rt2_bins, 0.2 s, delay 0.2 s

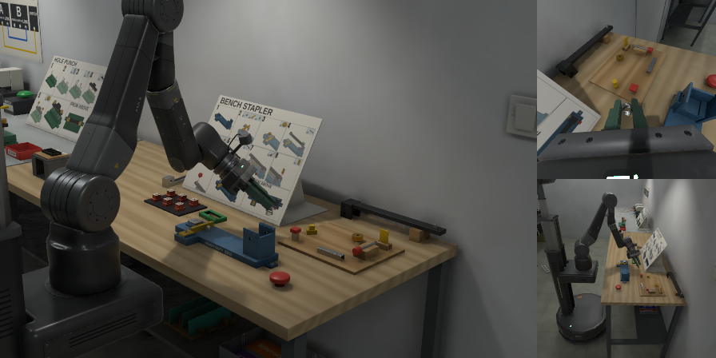R 530 -63 93, 43 -65 -63, -84 -55 0, 17. Base. Camera -596 -1212 668, 67 68 -30, 72 -70 2

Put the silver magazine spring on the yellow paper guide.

0 101 150 126 126 129 126 233 128 128 128
